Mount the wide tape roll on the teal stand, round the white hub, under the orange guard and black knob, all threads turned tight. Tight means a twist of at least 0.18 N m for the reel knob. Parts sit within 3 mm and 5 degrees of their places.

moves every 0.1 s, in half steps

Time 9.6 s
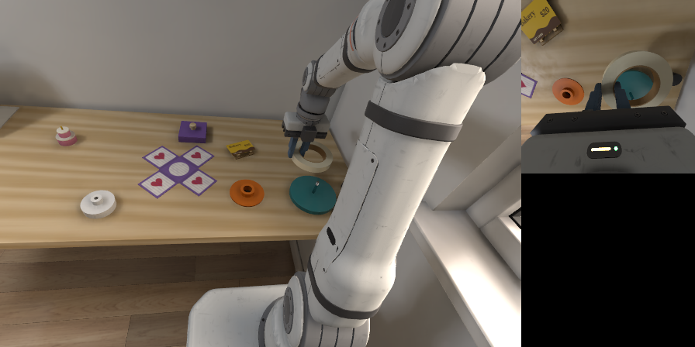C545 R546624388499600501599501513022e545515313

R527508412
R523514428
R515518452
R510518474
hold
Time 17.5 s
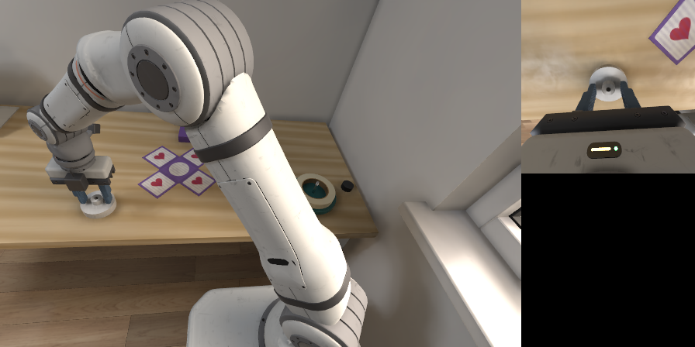C545 R423643350500600500599500512044e490532314

hold
R502498500500500500467
hold
hold
hold
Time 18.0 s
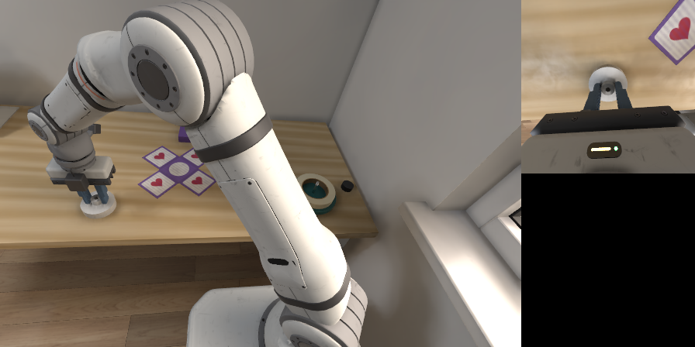C545 R423643350500600500599500512023e491532314

hold
hold
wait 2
R500480500
R500454500
R510424502
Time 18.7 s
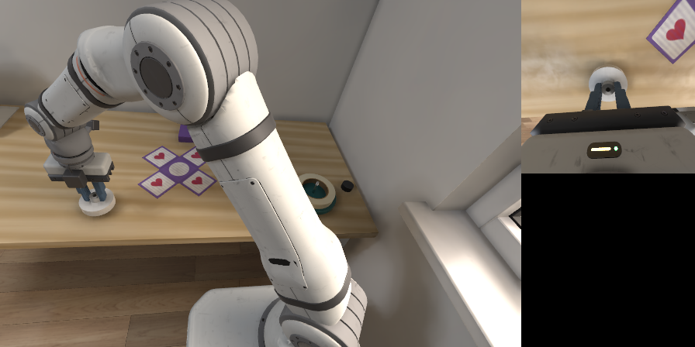C545 R423638350500600500599500512022e492530313

R524410504
R552416509
R580436513
R600462519
R608480521
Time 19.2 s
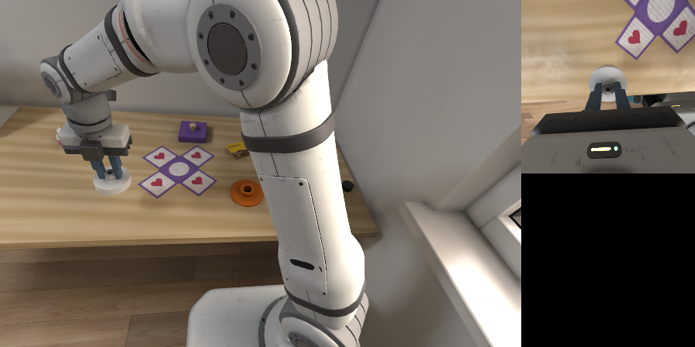C545 R435621352499600500599501512022e509520308

R610494521
R612498519
R612500519
R612500521
R610500521
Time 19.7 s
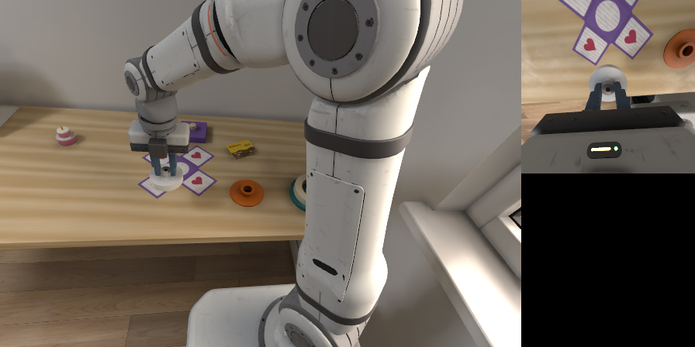C545 R467620358499600500599501512022e526514303

R612498521
R612498521
R612500521
R610500521
R612500521
